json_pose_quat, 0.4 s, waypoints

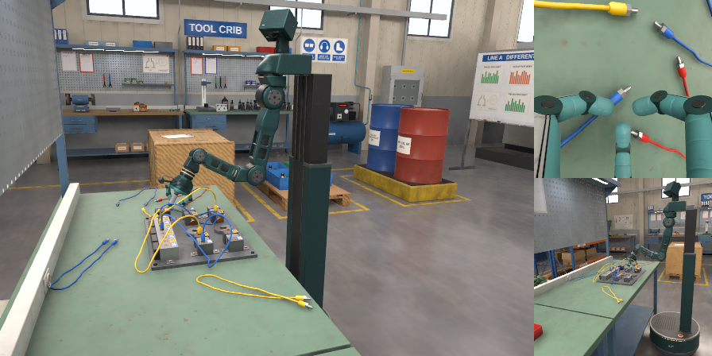R 497 -44 878, 29 -46 -84, -50 -82 28, 25, tips 0 -21 137, 18 11 137, -18 10 136. Base. Camera 682 1664 1414, -33 -91 -24, -94 33 2
{"arm": {"position": [0.497, -0.044, 0.878], "rotation": [0.197, 0.932, -0.224, 0.205], "gripper": 0.025, "thumb": [0.000, -0.021, 0.137], "index": [0.018, 0.011, 0.137], "middle": [-0.018, 0.010, 0.136]}, "base": [0.000, 0.000, 0.000]}

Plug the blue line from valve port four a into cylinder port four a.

{"arm": {"position": [0.509, -0.051, 0.860], "rotation": [0.197, 0.932, -0.224, 0.206], "thumb": [0.000, -0.021, 0.136], "index": [0.019, 0.011, 0.136], "middle": [-0.018, 0.011, 0.136]}}
